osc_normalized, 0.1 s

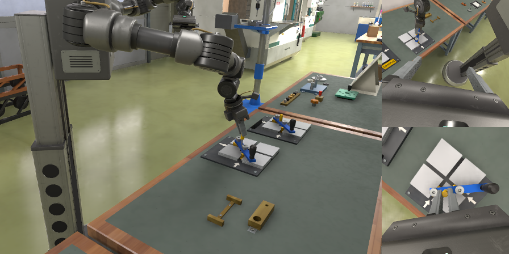R 627 -151 105, 37 4 -93, 14 -99 1, 13. L 448 276 409, -15 -76 -63, -98 19 1, 110. Base. Camera 202 -1234 610, 18 90 -40, 98 -18 4

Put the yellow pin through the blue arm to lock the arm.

[0.001, 0.001, -0.013, 0.000, 0.000, 0.000, 1.00, 0.000, 0.000, 0.000, 0.000, 0.000, 0.000, -1.00, 0.000, 0.000, 0.000]
